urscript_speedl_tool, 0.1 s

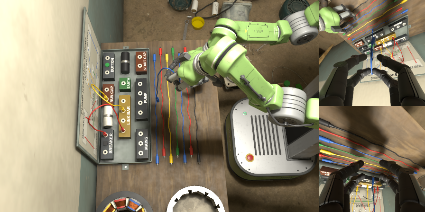R 91 1189 532, -42 87 -26, 52 0 -85, 35, tips 18 -26 147, 18 25 147, -18 26 147, -18 -25 147. L 29 914 424, -44 87 24, -48 0 -88, 22, tips 18 19 147, 18 -19 147, -18 -8 144, -18 8 144. Base. Camera 1274, -2 94 33, 100 2 0

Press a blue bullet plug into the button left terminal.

speedl(in_tool([-0.080, 0.006, 0.053, 0.00, 0.00, 0.00]), a=5) # right
rq_move(196) # right
set_thumb([0.000, 0.051, 0.000]) # right
set_index([0.000, -0.041, 0.001]) # right
set_middle([0.000, -0.041, 0.001]) # right
set_ring([0.000, 0.051, 0.001]) # right
speedl(in_tool([0.000, 0.000, 0.000, 0.00, 0.00, 0.00]), a=5) # left
rq_move(211) # left
set_thumb([0.000, 0.000, 0.000]) # left
set_index([0.000, 0.000, 0.000]) # left
set_middle([0.000, 0.000, 0.000]) # left
set_ring([0.000, 0.000, 0.000]) # left
set_base([0.000, 0.000, 0.00])
